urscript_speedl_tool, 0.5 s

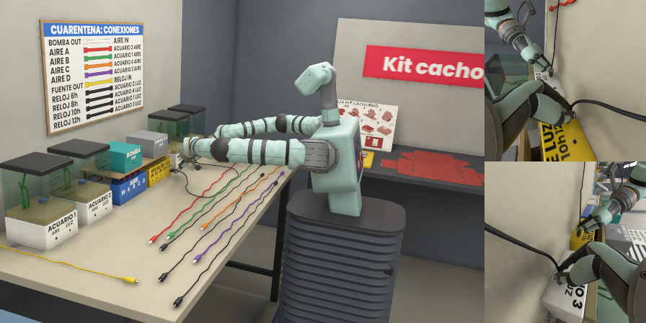R -190 648 2007, -62 72 31, -46 -1 -89, 0, tips 13 32 105, 15 46 106, 5 38 53. L -242 649 1852, -59 80 13, -23 0 -97, 0, tips 13 -32 104, 14 -46 105, 5 -37 56. Base. Camera 1501, 2 30 95, 100 -7 0

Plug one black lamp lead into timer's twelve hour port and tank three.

speedl(in_tool([-0.005, 0.001, 0.007, 0.00, 0.00, 0.00]), a=5) # right
rq_move(255) # right
set_thumb([-0.001, 0.002, 0.000]) # right
set_index([-0.001, -0.002, -0.002]) # right
set_middle([0.000, 0.000, 0.000]) # right
speedl(in_tool([-0.005, 0.002, 0.008, 0.00, 0.00, 0.00]), a=5) # left
rq_move(255) # left
set_thumb([0.000, -0.007, -0.001]) # left
set_index([0.001, 0.007, -0.002]) # left
set_middle([0.000, 0.000, -0.004]) # left
set_base([-0.001, 0.000, 0.000])
